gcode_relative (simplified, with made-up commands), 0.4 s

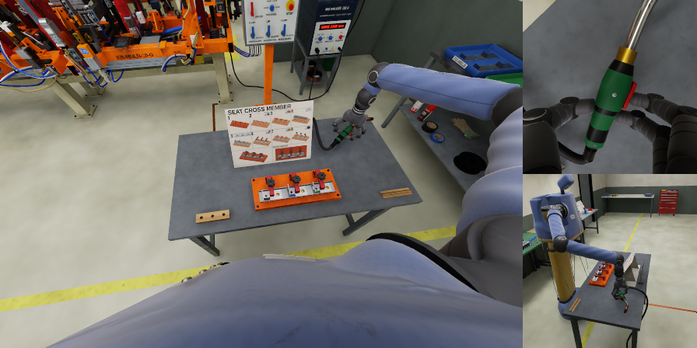R 799 -583 51, 5 -2 -100, -62 -78 -2, 37, tips 0 -33 159, 15 36 162, -15 17 161. Base. Head -8 58. Camera 128 -19 843, 52 -7 -85, -14 -99 0

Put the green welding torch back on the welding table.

G91 G1 X0.7 Y-0.1 Z-33.2 A0.1 B1.2 C0.0 S21.8
M100 (thumb) 0.0 1.0 -0.8
M100 (index) 0.0 0.9 0.9
